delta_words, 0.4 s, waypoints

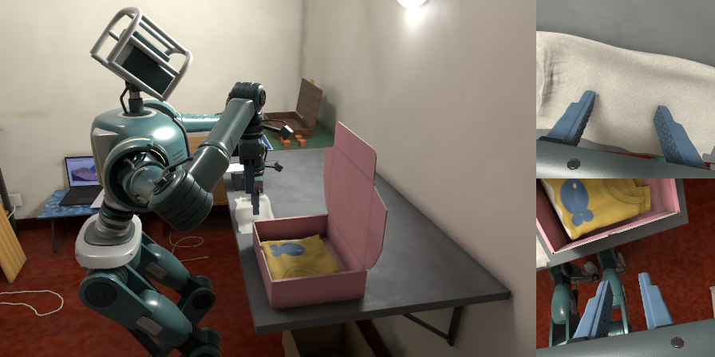R -44 396 869, -1 100 -1, 10 0 -99, 30. L -45 639 1228, 1 100 -1, 11 -1 -99, 65. Base. Camera 666, 0 40 92, 100 0 0

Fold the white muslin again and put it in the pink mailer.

R right 0 L down 14 near 6
